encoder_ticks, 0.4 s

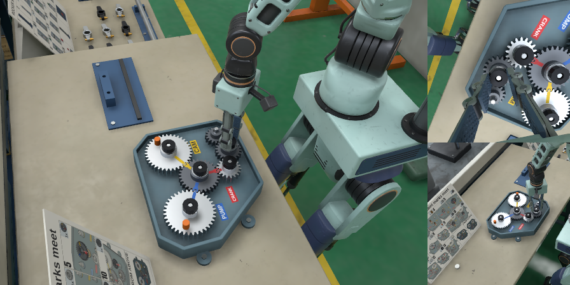R joints -39 13 -48 146 22 27 19, 298 -32 97, 0 0 -100, 74 68 0, 31. Torso joints 405. Base. Camera 605 551 828, -27 -60 -75, -94 34 7
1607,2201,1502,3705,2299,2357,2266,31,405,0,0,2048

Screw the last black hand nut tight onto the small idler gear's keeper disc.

1473,2249,1353,3706,2412,2380,2738,18,406,0,0,2048
